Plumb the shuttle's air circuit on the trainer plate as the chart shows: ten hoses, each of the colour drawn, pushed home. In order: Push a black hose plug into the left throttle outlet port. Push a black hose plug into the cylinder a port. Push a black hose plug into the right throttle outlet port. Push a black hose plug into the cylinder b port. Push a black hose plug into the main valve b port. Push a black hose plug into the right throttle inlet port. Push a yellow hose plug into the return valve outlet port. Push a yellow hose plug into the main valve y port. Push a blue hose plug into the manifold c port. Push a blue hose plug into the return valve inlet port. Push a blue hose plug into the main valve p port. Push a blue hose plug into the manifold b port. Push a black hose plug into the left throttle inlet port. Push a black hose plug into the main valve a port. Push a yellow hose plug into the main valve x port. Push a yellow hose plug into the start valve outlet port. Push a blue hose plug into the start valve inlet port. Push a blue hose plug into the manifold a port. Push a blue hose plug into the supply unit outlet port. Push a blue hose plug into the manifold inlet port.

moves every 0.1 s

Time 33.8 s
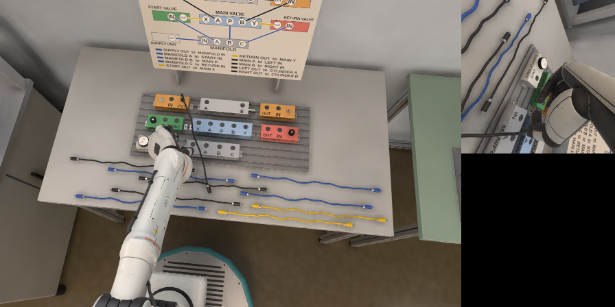C571 R456781349539582543410523537007t524546655i525588657m509562605r486557594l469555585e448669224

R527510467477487503500
R528513469476486504500
R528514471477486505500
R527513475479487505500
R524513478481487506500
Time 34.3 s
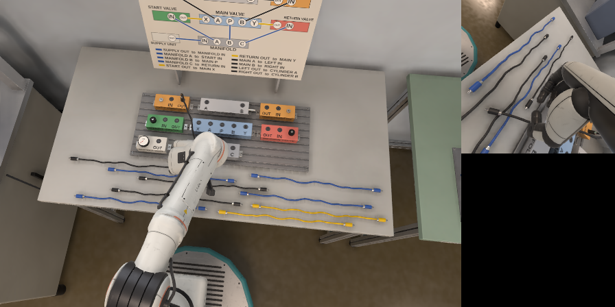C571 R467787332524595519403524504007t524546655i525588657m509562605r486557594l469555585e455672238

R520511483485490505500
R515509488489493504500
R509505493493496502500
R503502497
hold
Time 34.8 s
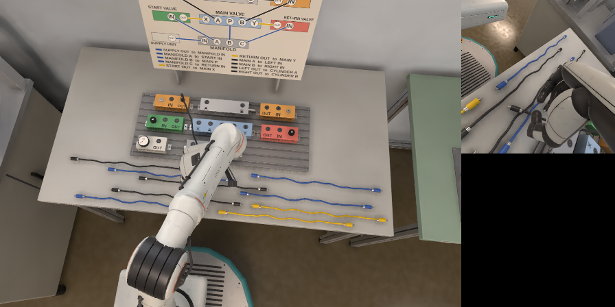C571 R475792325515599503402515486007t524546655i525588657m509562605r486557594l469555585e461677248

R500499499
R501500499
R502506494499499499500
R504512489497498499500
R505517486496497499500
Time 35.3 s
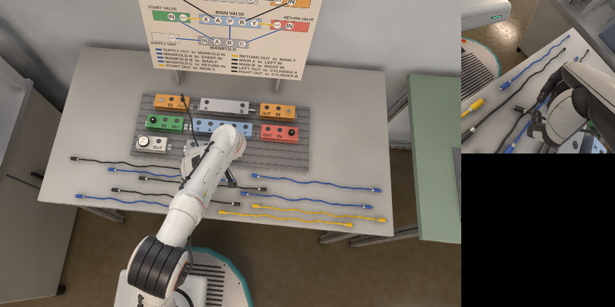C571 R475795322516599500403516484007t524546655i525588657m509562605r486557594l469555585e462677249

R505519485495497498500
R504517489496498499500
R503513494498498499500
R502511498
R501511500
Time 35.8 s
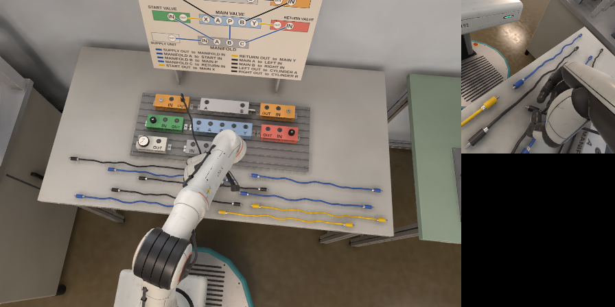C571 R478804318518598496404517479007t524546655i525588657m509562605r486557594l469555585e463680253

R501509502500500500500
R501507502
R500505501
R500501500
hold
